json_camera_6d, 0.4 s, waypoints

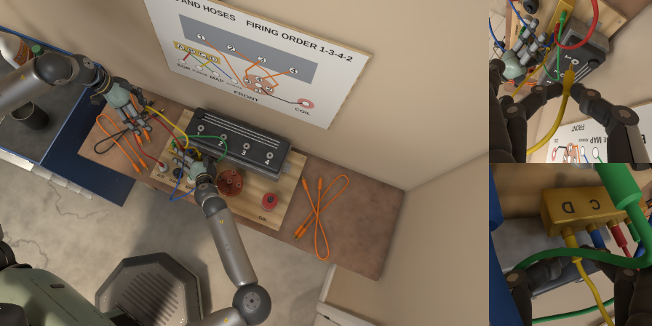R -159 -24 1278, -17 -54 83, -96 -8 -26, 7, tips 0 -8 141, 23 92 138, 0 17 147, -23 95 136. L -313 -172 1099, 50 31 81, -2 -93 37, 6, tips 0 8 144, 23 -77 145, 0 -15 146, -23 -76 145. Base. Camera 1309, 0 -29 -96
{"right": {"position": [-0.159, -0.024, 1.278], "rotation": [-0.208, 0.840, 0.501, -0.963, -0.084, -0.258], "gripper": 0.007, "thumb": [0.000, -0.008, 0.141], "index": [0.023, 0.092, 0.138], "middle": [0.000, 0.017, 0.147], "ring": [-0.023, 0.095, 0.136]}, "left": {"position": [-0.313, -0.172, 1.099], "rotation": [-0.865, 0.201, 0.461, -0.021, -0.930, 0.366], "gripper": 0.006, "thumb": [0.000, 0.008, 0.144], "index": [0.023, -0.077, 0.145], "middle": [0.000, -0.015, 0.146], "ring": [-0.023, -0.076, 0.145]}, "base": [0.000, 0.000, 0.000]}

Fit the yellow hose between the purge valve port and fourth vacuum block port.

{"right": {"position": [-0.158, -0.023, 1.282], "rotation": [-0.205, 0.842, 0.498, -0.964, -0.084, -0.254], "gripper": 0.035, "thumb": [0.000, -0.031, 0.146], "index": [0.023, 0.107, 0.124], "middle": [0.000, 0.022, 0.147], "ring": [-0.023, 0.103, 0.130]}, "left": {"position": [-0.313, -0.173, 1.100], "rotation": [-0.865, 0.201, 0.461, -0.021, -0.930, 0.367], "gripper": 0.000, "thumb": [0.000, -0.009, 0.134], "index": [0.023, -0.078, 0.145], "middle": [0.000, 0.013, 0.131], "ring": [-0.023, -0.076, 0.145]}, "base": [0.000, 0.000, 0.000]}
